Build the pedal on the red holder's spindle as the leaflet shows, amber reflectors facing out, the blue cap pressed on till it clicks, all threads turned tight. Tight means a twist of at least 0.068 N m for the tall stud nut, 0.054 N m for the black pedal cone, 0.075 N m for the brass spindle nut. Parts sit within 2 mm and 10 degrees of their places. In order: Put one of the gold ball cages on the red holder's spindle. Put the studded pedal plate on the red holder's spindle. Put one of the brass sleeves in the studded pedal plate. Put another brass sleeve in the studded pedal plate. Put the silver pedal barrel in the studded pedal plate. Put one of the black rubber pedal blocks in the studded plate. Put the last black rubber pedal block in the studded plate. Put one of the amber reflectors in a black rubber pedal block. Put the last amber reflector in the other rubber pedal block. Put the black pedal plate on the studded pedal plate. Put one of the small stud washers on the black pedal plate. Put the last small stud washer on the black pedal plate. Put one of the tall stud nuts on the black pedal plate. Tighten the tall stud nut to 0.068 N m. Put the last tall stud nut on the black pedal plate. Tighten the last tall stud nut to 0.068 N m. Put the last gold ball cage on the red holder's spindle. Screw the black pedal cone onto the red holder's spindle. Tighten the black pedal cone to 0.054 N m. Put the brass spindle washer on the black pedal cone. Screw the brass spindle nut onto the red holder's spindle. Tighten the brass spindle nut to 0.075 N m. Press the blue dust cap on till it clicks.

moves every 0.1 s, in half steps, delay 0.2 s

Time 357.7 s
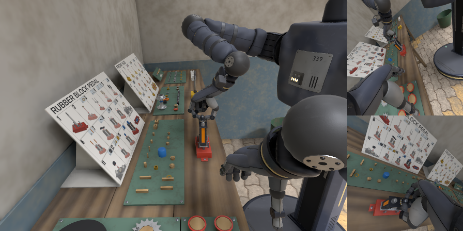C525 R520584414500600500416501554005t517533606i518560608m506545563r490543556l478542551e519508472 L534579323499600500521500402096t515512623i521394624m504394625r487393622l472396602e605566293

R497498501498426499500t500497500i500501499
R497498501500420500500t500496502i500503500
R496498500500420500500t500496501e508494571
R498498499500426500500t500498500
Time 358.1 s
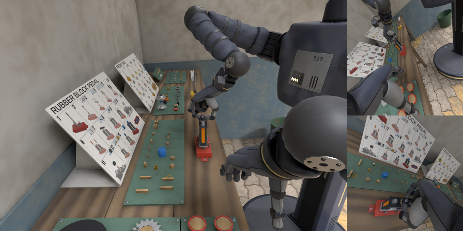C525 R520584414500600500410500543007t517532606i518562608m506545563r490543556l478542551e521503472 L534579323499600500521500402096t515512623i521394624m504394625r487393622l472396602e605566293

R504496500500454500500t500500499i500502500m500499504r500499502l500499503
R511498505500484500500m500498507r500497504
R515500514m500498507r500498506l501498506
R510500522m500500506r500499503
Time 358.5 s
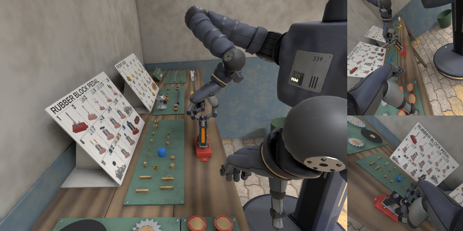C525 R520583414500600501400500493011t517529606i518564608m506545565r490542557l478541552e523502486 L534579323499600500521500402096t515512623i521394624m504394625r487393622l472396602e605566293

R484502518r500500502l501499504
R462500504r500500502e501504517
R473500486m500500501e498498492
R501500472m500500501r500500502l500500501e495494471
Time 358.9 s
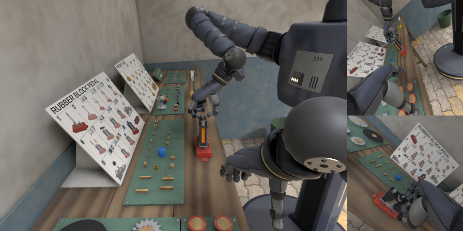C525 R519583417500600500400500493011t517529606i518566608m506544572r490540562l479539558e523503490 L534579323499600500521500402096t515512623i521394624m504394625r487393622l472396602e605566293

R504500463r500500502
R498500458t506499501m500500501r500500502
R512502470t507501500
R535502493t504502499
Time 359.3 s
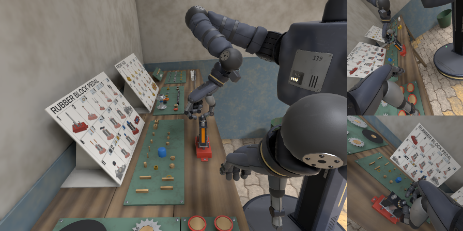C525 R518583413500600500400500493012t513528607i518565608m506544573r490540564l478539559e523503486 L534579323499600500520500402096t515512623i521394624m504394625r487393622l472396602e605566293

R526500519t501501499
R501498532t499500500
R498500537t498500500l500500501e507496538
R504500535i499498499
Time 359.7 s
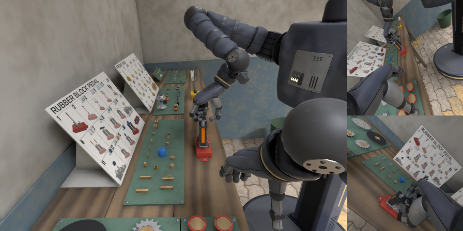C525 R522583411500600500400500493011t519529606i518566608m506544574r490540566l478539559e522503484 L534579322499600500521500402096t515512623i521394624m504394625r487393622l472396602e605566293

R483500520
R460500501i500497499
R473500486i500499500
R500500474
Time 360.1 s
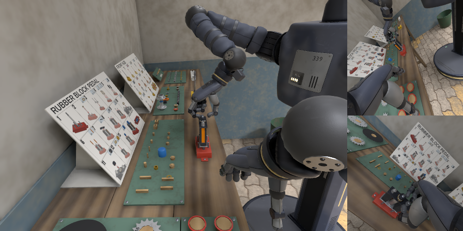C525 R519583417500600500400500494011t517529607i517566608m506544574r490540566l478539560e523503490 L534579323499600500521500402096t515512623i521394624m504394625r487393622l472396602e605566293

R504500463
R499500457t505501500
R514502471t506502499e498492466
R535502493t504503498e501486479
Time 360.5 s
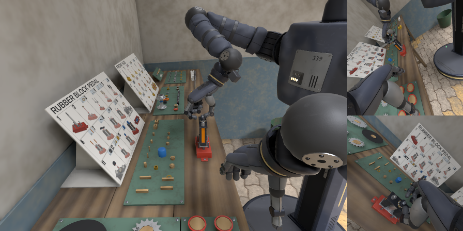C525 R518583412500600500400500493013t515527608i517565608m506544574r490540566l478539560e522503484 L534579323499600500520500402096t515512623i521394624m504394625r487393622l472396602e605566293

R526500519t501501499
R503498533t499500500
R498500537
R504502535
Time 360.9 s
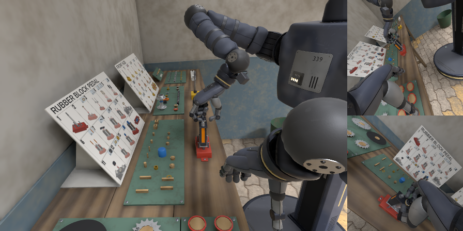C525 R522583411500600500400500493010t519530606i518566608m506544574r490540566l478539560e522502484 L534579322499600500521500402096t515512623i521394624m504394625r487393622l472396602e605566293

R485500521
R461498502
R475500484
R500502474e495494471
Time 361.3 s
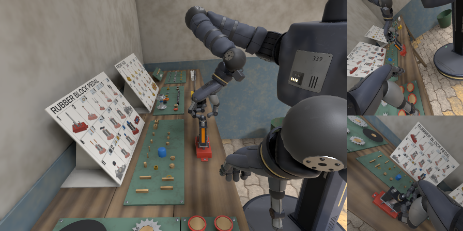C525 R520584417500600500400500494011t518529606i517565608m506544574r490540566l478539560e523503489 L534579323499600500521500402096t515512623i521394624m504394625r487393622l472396602e605566293

R502500463e494494461
R496500457e494498461
R512502470t505501499e495500466
R535502493t503502498e499494478
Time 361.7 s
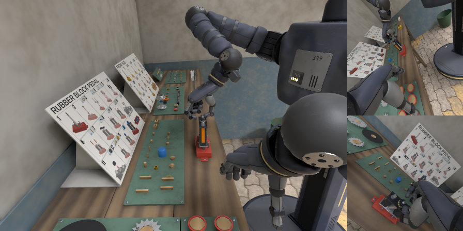C525 R518583414500600500400500493012t514528607i517565608m506544574r490540566l478539560e523503486 L534579323499600500520500402096t515512623i521394624m504394625r487393622l472396602e605565293

R526500519t500501500e502494508
R503498533t499500500e504500531
R499500535e504502538
R505502534e505500534
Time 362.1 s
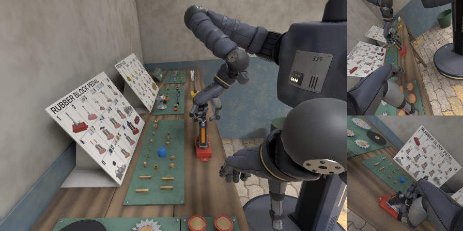C525 R522583412500600500400500493011t518529606i517566609m506544574r490540566l478539560e522502484 L534579322499600500521500402096t515512623i521394624m504394625r487393622l472396602e605566293

R483502520e505502526
R461500502
R473500486
R500500474
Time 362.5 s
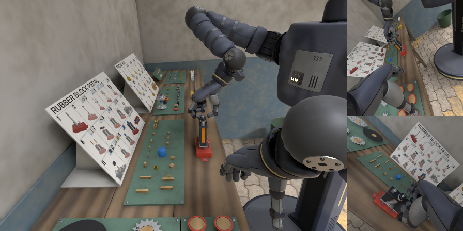C525 R520584417500600500400500493011t518529606i517565608m506544574r490540566l478539560e523502489 L534579323499600500521500402096t515512623i521394624m504394625r487393622l472396602e605566293

R503500462
R497500456t505500500
R514500471t505502499
R535502496e501490479
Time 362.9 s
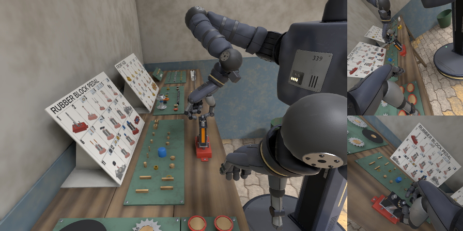C525 R518584413500600500400500493012t514527607i517565608m506544574r490540566l478539560e523503486 L534579323499600500520500402096t515512623i521394624m504394625r487393622l472396602e605566293

R526500519t500501500
R501498532t499500500
R499500535m500500501
R504502535
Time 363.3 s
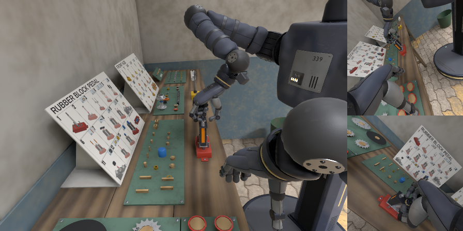C525 R522584411500600500400500493011t518529607i517566609m506544574r490540566l478539560e522502484 L534579322499600500521500402096t515512623i521394624m504394625r487393622l472396602e605566293

R485502521
R461500502
R473500486
R500500474e496494472
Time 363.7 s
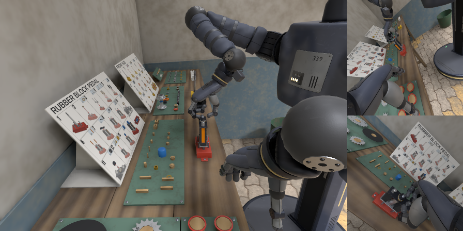C525 R519584417500600500400500494011t518529606i517565608m506544574r490540566l478539560e523504490 L534579323499600500521500402096t515512623i521394624m504394625r487393622l472396602e605566293

R503500462e494492461
R497500456t505500500e492500460
R514500471t506501499e495500466
R535502493t504502498e500492477
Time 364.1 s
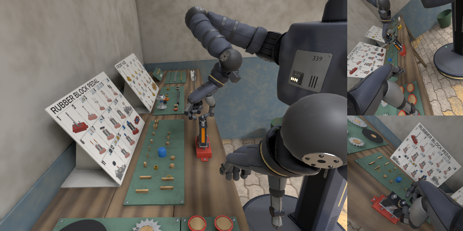C525 R518584414500600500400500493012t513528607i517565608m506544574r490540566l478539560e523503486 L534579323499600500520500402096t515512623i521394624m504394625r487393622l472396602e605566293

R526500519t500501500
R500498531t499500500
R486500522
R486502510
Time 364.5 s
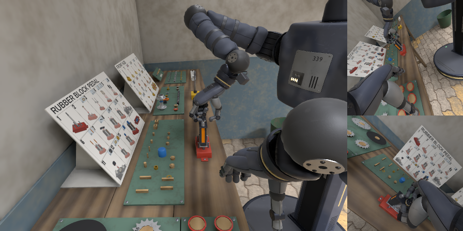C525 R522584411500600501400500494011t519529606i517565608m506544574r490540566l478539560e522502482 L534579322499600500521500402096t515512623i521394624m504394625r487393622l472396602e605566293

hold
R498500499
hold
hold
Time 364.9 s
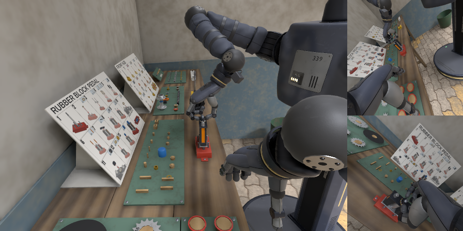C525 R519584414500600500400500494011t518529606i517565608m506544574r490540566l478539560e523503486 L534579323499600500521500402096t515512623i521394624m504394625r487393622l472396602e605566293

R504500500
R511500502
R515500514
R511500524
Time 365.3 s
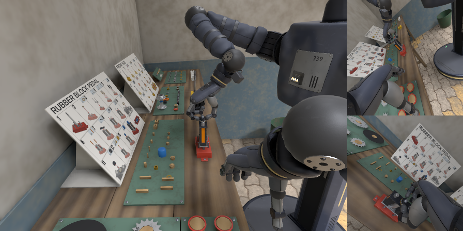C525 R520584414500600500400500494011t518529606i517565608m506544574r490540566l478539560e523503485 L534579323499600500521500402096t515512623i521394624m504394625r487393622l472396602e605566293

R486500519
R460500503
R473500486e499498494
R501500472e496494469
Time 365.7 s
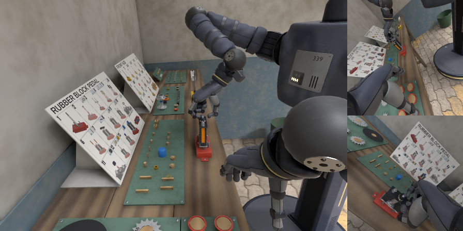C525 R520584417500600500400500494011t518529606i517565608m506544575r490540566l478539560e523503489 L534579323499600500521500402096t515512623i521394624m504394625r487393622l472396602e605566293

R503498462e494496461
R496500457e494498461
R513500472t504502499
R536500494t502502499
